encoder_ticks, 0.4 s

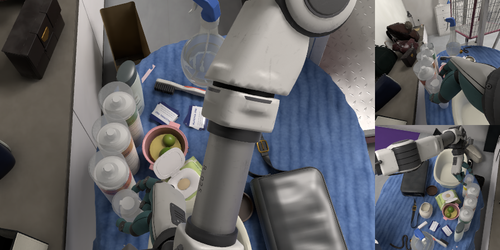R joints 62 91 49 49 -89 100 -151, 638 -704 177, -24 -63 -74, -88 47 -11, 30, tips 15 16 124, 15 78 126, 6 44 74, -10 40 66. Camera 799 -630 880, -38 5 -92, 14 99 0
2755,3079,2600,2601,1038,3188,326,30,15,16,124,15,78,126,6,44,74,-10,40,66

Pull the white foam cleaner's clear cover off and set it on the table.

2776,3028,2617,2654,1048,3217,330,14,16,24,124,16,68,125,6,44,72,-10,40,64
